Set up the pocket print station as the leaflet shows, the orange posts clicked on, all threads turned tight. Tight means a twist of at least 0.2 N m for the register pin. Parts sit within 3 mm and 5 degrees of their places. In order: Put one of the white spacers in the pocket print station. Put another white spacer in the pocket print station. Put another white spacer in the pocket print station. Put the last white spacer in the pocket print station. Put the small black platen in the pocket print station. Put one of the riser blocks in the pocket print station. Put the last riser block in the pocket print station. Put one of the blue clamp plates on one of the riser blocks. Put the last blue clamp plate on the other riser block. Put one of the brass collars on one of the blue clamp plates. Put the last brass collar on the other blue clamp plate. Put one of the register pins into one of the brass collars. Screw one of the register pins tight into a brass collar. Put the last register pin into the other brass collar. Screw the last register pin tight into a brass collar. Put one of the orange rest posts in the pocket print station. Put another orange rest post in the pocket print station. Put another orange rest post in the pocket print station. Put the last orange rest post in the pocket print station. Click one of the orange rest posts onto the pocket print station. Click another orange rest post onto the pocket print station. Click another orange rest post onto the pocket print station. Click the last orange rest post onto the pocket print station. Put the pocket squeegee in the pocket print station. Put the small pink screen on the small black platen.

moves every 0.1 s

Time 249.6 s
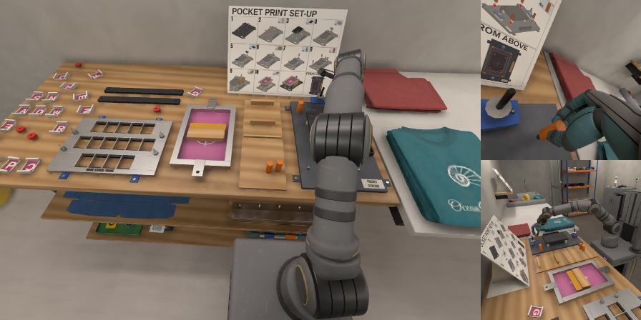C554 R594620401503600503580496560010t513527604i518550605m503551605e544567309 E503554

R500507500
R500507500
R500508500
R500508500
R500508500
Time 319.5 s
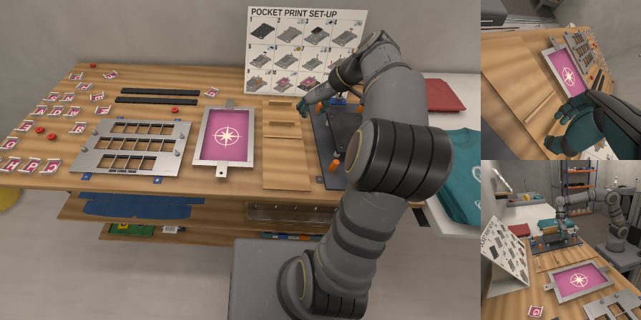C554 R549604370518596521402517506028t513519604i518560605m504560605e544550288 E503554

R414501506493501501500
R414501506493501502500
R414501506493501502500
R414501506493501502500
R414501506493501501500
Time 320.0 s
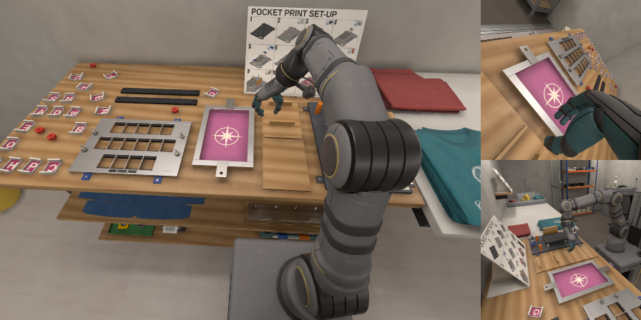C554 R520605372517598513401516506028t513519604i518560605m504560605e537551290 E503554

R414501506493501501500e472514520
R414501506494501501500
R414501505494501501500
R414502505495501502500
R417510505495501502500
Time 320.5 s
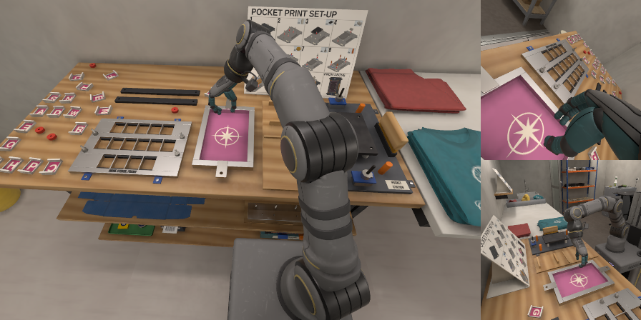C554 R484605374516599503401516505028t513519604i518560605m504560605e526558299 E503554

R423521505496501502500
R441538504
R462550502498500501500
R481553501
R492547500
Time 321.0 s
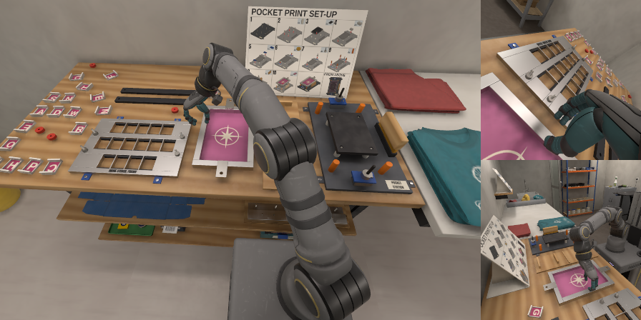C554 R465619375515599499401515505028t513519604i518560605m504560605e517568306 E503554

R498532500
hold
hold
hold
hold
hold
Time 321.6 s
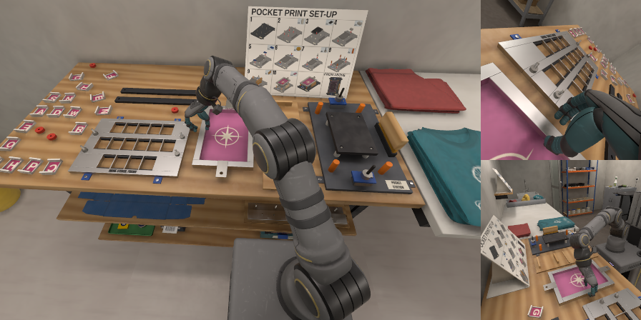C554 R465625375515599499401515505028t513519604i518560605m504560605e517568306 E503554

R501507499
R501514498
R501518498
R501518499
R501514499
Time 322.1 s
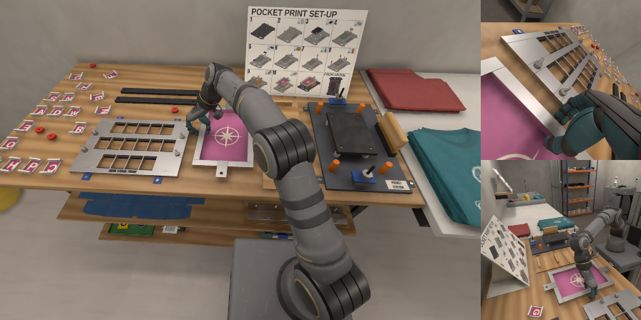C554 R465630375515599499401515505028t513519604i518560605m504560605e517568306 E503554

hold
hold
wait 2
Rt500503500i500496500m500495500
hold
Rt500503500m500495500
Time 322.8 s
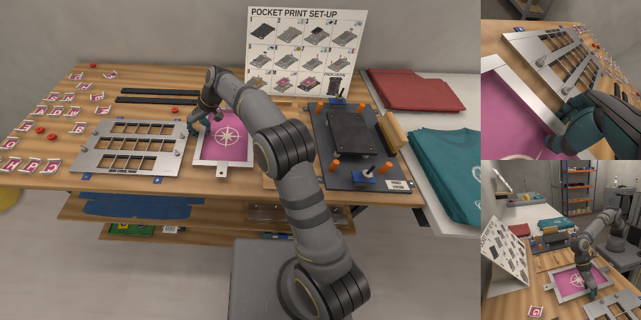C554 R465631375515599499401515505024t513521604i518558605m504557605e517568307 E503554

Rt500503500i500496500m500495500
Ri500496500m500495500
Rt500503501m499500500
Rt500498500i500496500
Rt500501500i499500500m500498499
Rt501509497i500495498m500495498
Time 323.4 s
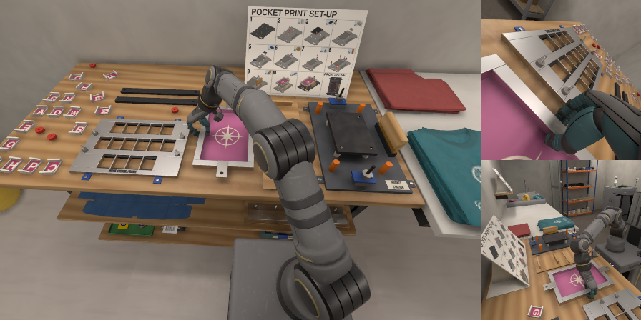C554 R465631375515599499401515505019t513522605i518553605m503554605e517568307 E503554

Rt502518494i499490496m501492497
Rt502523492i500487495m501492497
hold
hold
Rm500492497
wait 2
R500491500500501496500
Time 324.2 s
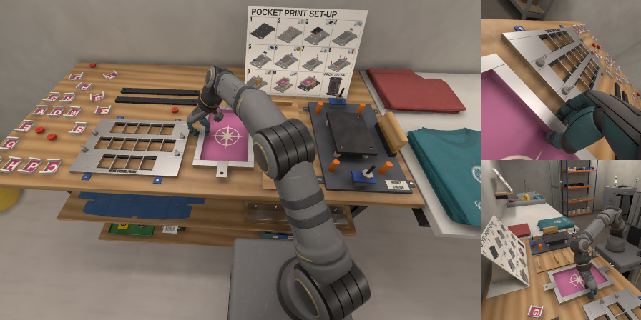C554 R465631375515599499401515505015t513525604i518552604m504552605e517568306 E503554

R500481500500501493500
R501471500500500489500
R504466500499500487500
R516466499499500488500
R527466498
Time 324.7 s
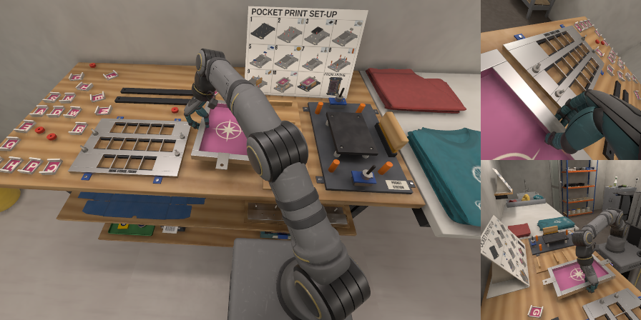C554 R470621373527596499404527505016t513523605i518551604m504552605e517571305 E503554

R539471497
R544476497500500497500
R545481497
R544484497
R539486498
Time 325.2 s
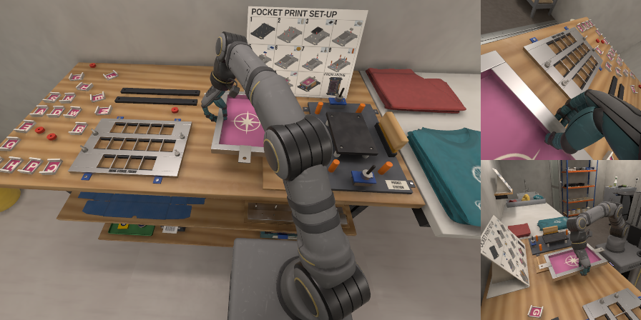C554 R483612374529596499405529506016t513523605i518551604m504552605e521563303 E503554

R532489498e509490492
R522492498
hold
hold
Rt502523491i499490497m500493498
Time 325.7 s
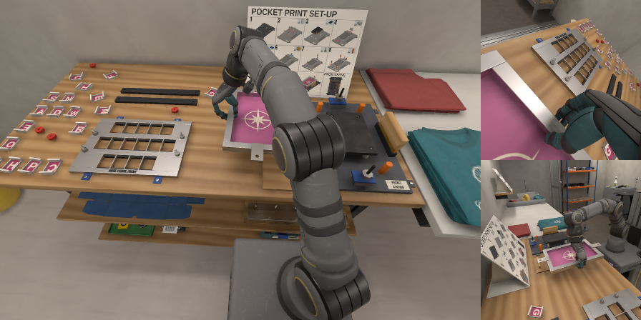C554 R490609373530596499405530506016t513523605i518551604m504552605e523560300 E503554

hold
hold
hold
R512497499500500498500
R526494499
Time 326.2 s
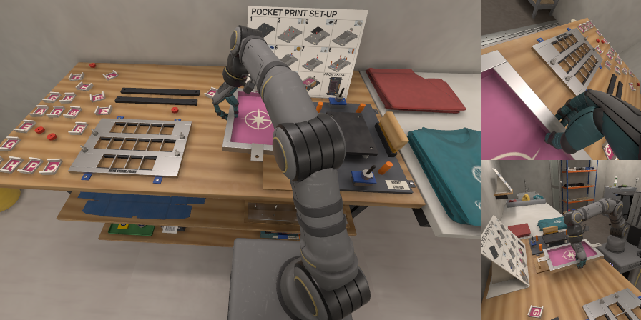C554 R492609373530595499405530505016t513523604i518552604m504552605e524560300 E503554

R542489498501500498500
R552487497
R559486496502500498500
R562486495502499498500
R564488495502499498500
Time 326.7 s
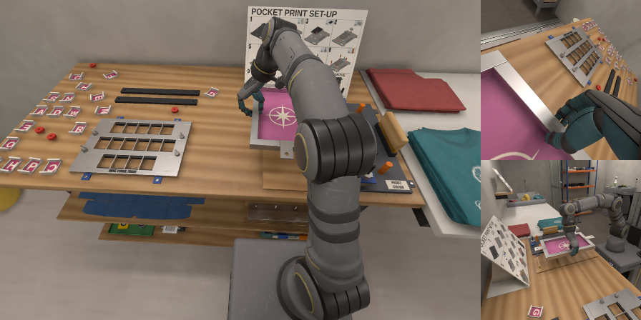C554 R512604372531595501405531506016t514524604i518552604m504552605e530555296 E503554

R565491495502499498500
R565495495
R565498495501500498500
R565499496
R566500496
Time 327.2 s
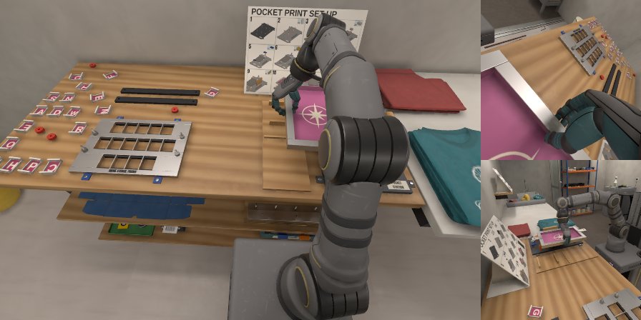C554 R536603371532595503405531506016t514524604i518552604m504552605e537553293 E503554

R565501496
R564502496
R560506496
R554511496
R544517497
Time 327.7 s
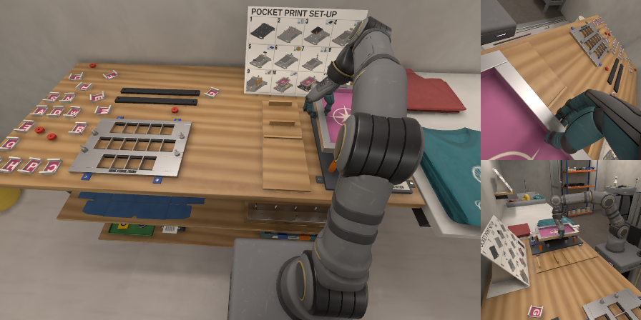C554 R559605369532595503405531506016t514524604i518552604m504552605e544554295 E503554

R533519498
R521515499e503503505
Re499502503
hold
hold
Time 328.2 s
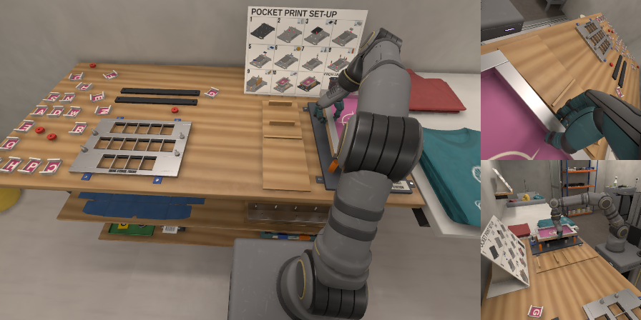C554 R566609369532595503405532506016t514524604i518552604m504552605e546555297 E503554

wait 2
R500501499500499499500
R500502499500498500500
R499503499500497500500
R499503500500496500500
R499503500
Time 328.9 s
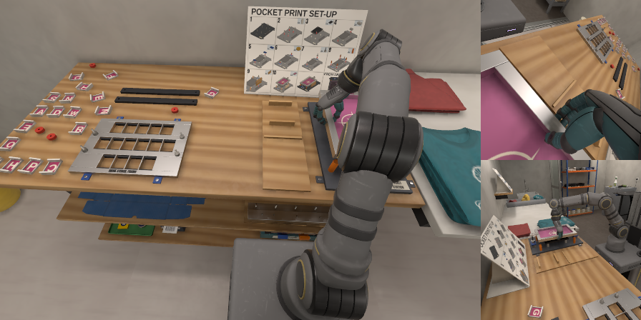C554 R566610369531595504405531504016t514524604i518552605m504552605e546556297 E503554

Rt500523491
hold
hold
hold
R501500500
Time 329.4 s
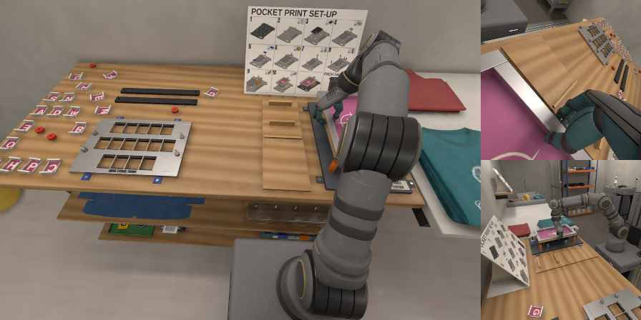C554 R566610369531595504405531502016t513524604i518552604m504552605e546556298 E503554

R501500500499501499500
R501502501
R501504501
R500506500
R500507500
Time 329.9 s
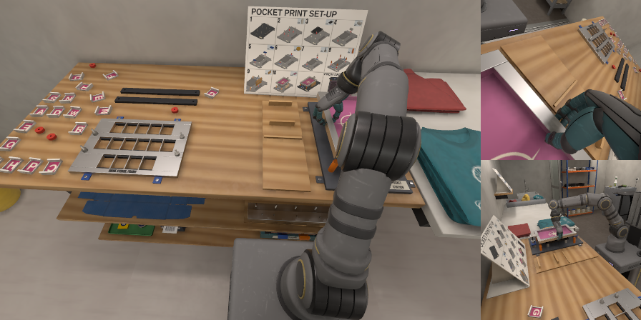C554 R566611369531595503405531502016t513524604i518552604m504552605e546556298 E503554

R500508500
R500508500
hold
hold
hold
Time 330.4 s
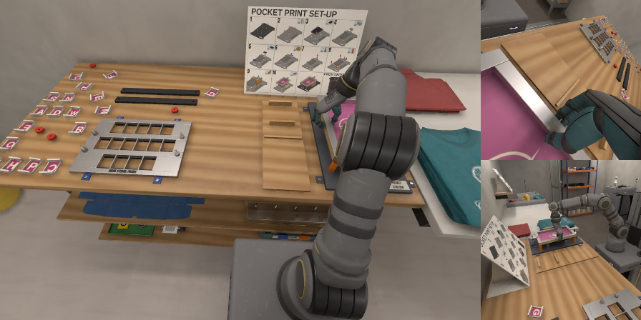C554 R566614369531595503405531502016t513524604i518552605m504552605e546556298 E503554

hold
hold
R500500499501500499500
R500500499503500499500
R500502499
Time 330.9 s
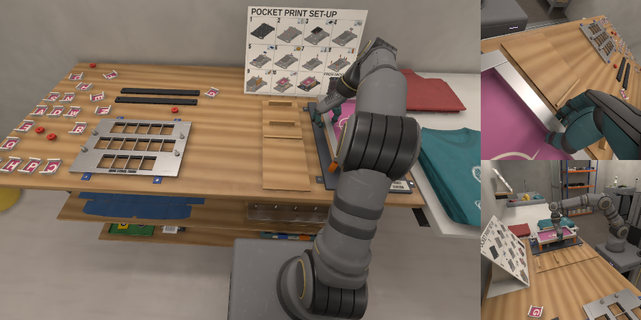C554 R566614369531595504405531503016t513524604i518552605m504552605e546556298 E503554

R500504499
R500506499
R500507499
R500508500
R500507500
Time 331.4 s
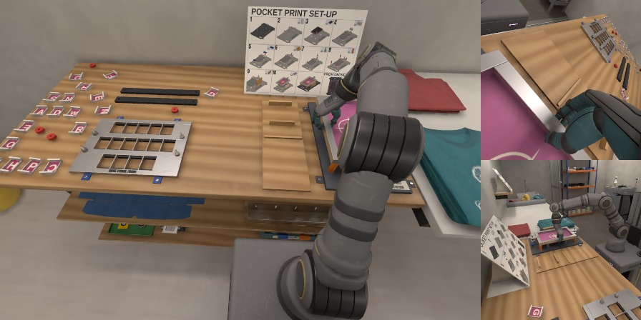C554 R566616369531595506405530503016t513524604i518552605m504552605e546555297 E503554

R500505500
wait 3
R500502500500500500500t500512497i500495499m500496499
Rt500501500i500500501m500499500
Rt500499500i500501500m500501500
Rt500499500i500502500m500502500
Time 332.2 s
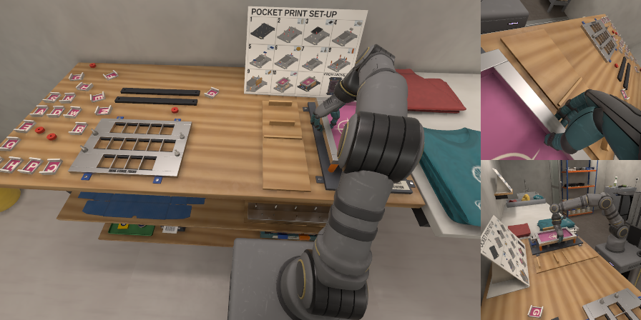C554 R566617369530595506405530503019t513521605i518553605m504553605e546555297 E503554

Rt500499499i500502499m500503500
Rt500498500i500503500m500503500
Rt500493499i500509500m500509500
Rt500492500i500510501m500511500
hold
Rt500497500
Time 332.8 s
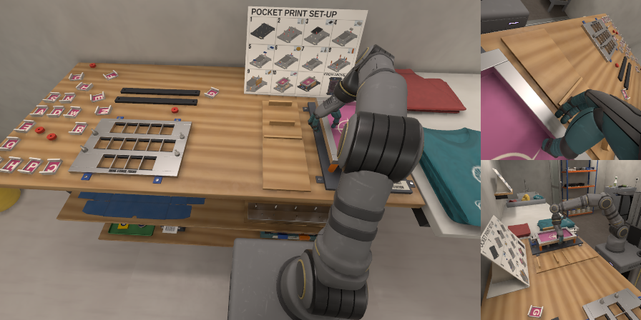C554 R566617369531595506405531503037t513514604i518564605m504564605e546555297 E503554

Ri499502500
hold
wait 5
R500502500e509499497
Re515499495
Re519499493
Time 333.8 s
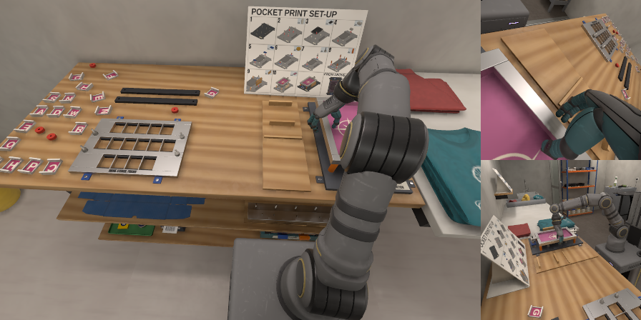C554 R566617369531595506405531503040t513513604i517566605m504566605e548555296 E503554

Re520499493
Re520500493
Re521501494
Re521502494
Re521503494
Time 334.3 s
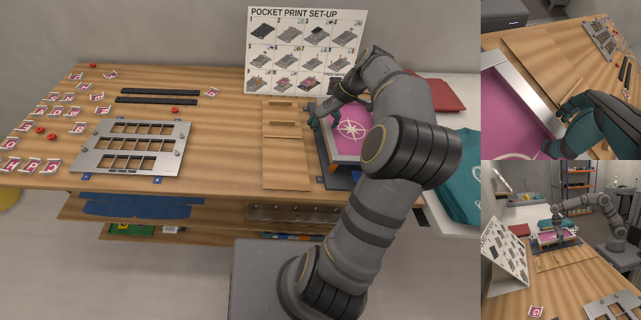C554 R566618369531595506405531503040t513513604i517566605m504566605e555555294 E503554

R501490500
R501473500
R506453498500502501500
R514437495500505503500
R533440487501510505500e513501493
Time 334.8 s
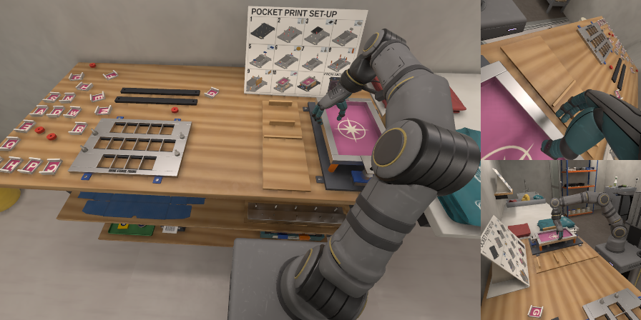C554 R567606368530595505405530505040t513513604i517566605m504566605e559555292 E503554

R554455478501516508500e522502489
R572474471501522511500
R583489467502526513500
R587496465502528514500
R588499464502529515500
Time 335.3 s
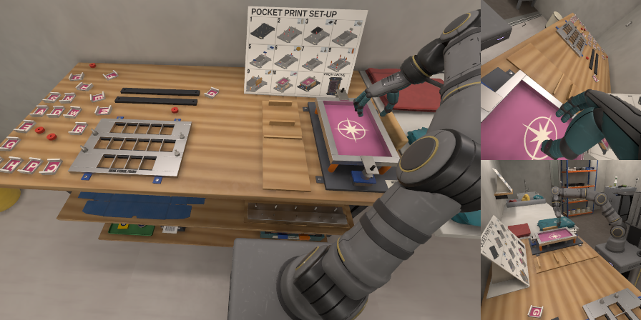C554 R592594358518598501406516531040t513513604i517566605m504566605e569557288 E503554

R586501465502527514500
R581502467502524512500
R570502471501519509500
R556502477501513506500
R539502483500509504500e531555519
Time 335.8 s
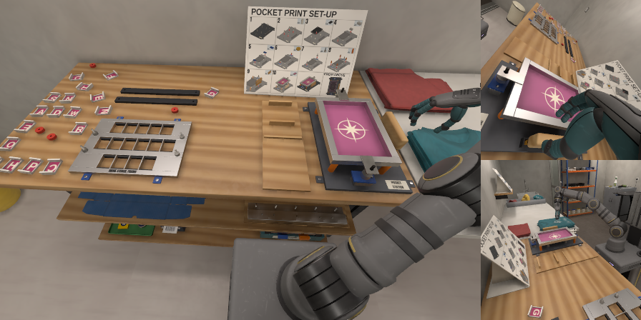C554 R621594346502600500418501558040t513513604i517566605m504566605e585570288 E503554

R523503489e520542516
hold
hold
R501501499
hold
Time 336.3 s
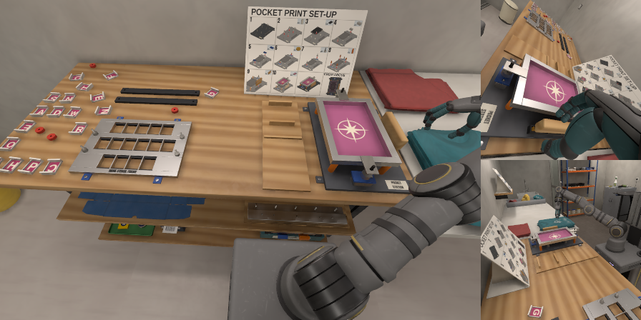C554 R627595344500600500421500561040t513513604i517566605m504566605e590581292 E503554

hold
hold
hold
hold
hold
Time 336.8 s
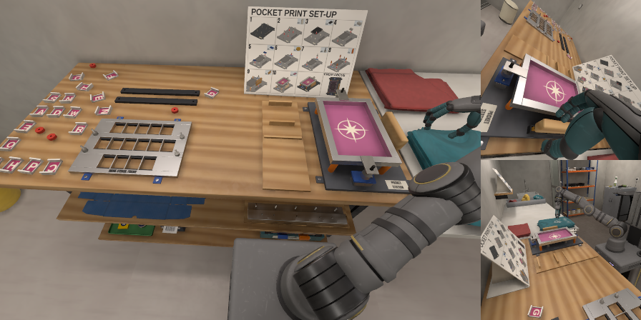C554 R627595344500600500421500561040t513513604i517566605m504566605e590581292 E503554

hold
hold
hold
hold
hold
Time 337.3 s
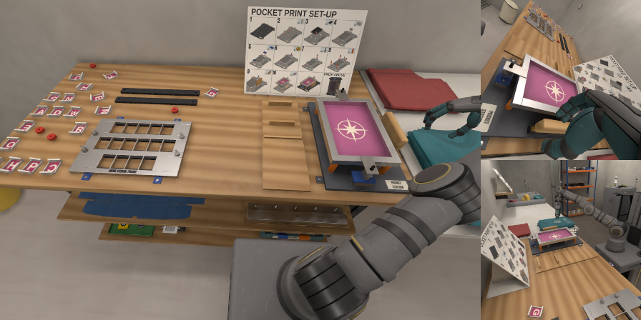C554 R627595344500600500421500561040t513513604i517566605m504566605e590581292 E503554

done
